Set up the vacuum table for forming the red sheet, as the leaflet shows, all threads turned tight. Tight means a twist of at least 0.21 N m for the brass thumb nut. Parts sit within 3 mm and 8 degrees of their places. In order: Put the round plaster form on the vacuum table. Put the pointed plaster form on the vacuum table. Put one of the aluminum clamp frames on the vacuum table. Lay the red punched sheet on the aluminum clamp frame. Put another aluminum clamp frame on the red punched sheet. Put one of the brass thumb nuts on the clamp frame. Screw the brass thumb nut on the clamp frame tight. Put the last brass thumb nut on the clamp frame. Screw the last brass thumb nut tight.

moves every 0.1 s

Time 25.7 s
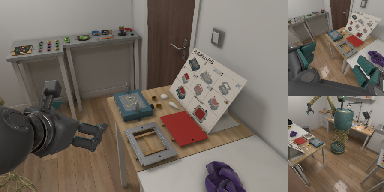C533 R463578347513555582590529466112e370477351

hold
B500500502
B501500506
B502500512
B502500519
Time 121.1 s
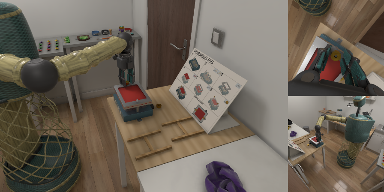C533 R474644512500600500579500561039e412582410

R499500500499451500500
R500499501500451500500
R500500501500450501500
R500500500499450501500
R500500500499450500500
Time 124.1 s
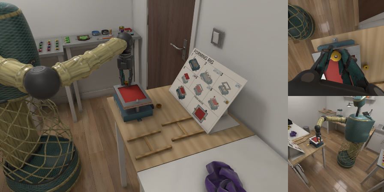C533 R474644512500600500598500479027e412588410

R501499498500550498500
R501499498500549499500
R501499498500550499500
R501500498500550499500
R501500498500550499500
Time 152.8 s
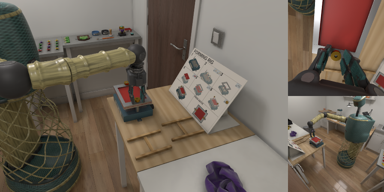C533 R491643469500600500593500537039e399576393

R500500500500450501500
R500500500500451500500
R500500501500451500500
R500500500499451500500e501506500
R500500500499451500500
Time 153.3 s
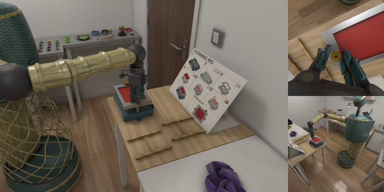C533 R491644469501600500523500597039e399578393

R499500500500451501500
R500499500500451501500
R500500501500457500500
R500500501500475500500
hold
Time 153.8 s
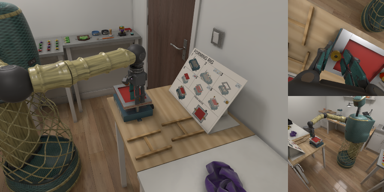C533 R491644469500600500450500586039e399579392

hold
R500500501500521500476e500502500
R500500501500542500500
R499500500500549499500
R500499500500549499500e500498500
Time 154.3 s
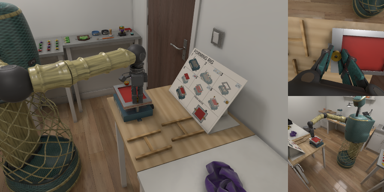C533 R491644469500600500495500600025e399579392

R500499500500550500500
R500499500500550500500
R500499500500550500500
R500499500500549500500e501499501
R500499500500550500500
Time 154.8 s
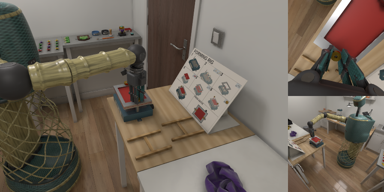C533 R491644469500600500578500562025e399577393

R500499500500550499500
R500499500500549499500
R500499500500550500500
R500499500500549500500e500497501
R500499500499549499500
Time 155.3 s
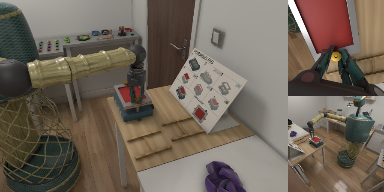C533 R491644469500600500598500481025e399575393

R500499500499549499500
R500499500500550499500e500497500
R500499500500550499500
R500499500500550499500
R500499500499550499500e500469508
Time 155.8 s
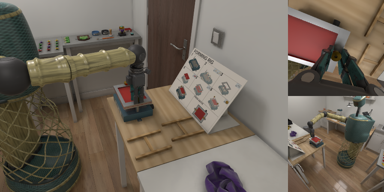C533 R491644469500600501533501406025e399572393

R500499500499549500500e499444517
R500499500499550500500e499433526
R500499499499552500500e499441528
R500499499499553499500
R500499498499552499500
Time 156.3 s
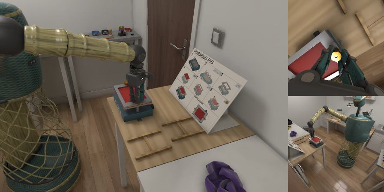C533 R491644469500600501441501420025e399545404

R500499498499552500500
R500499498499552500500
R500499498499552500500
R500499498499552500500
R500499498499554499500
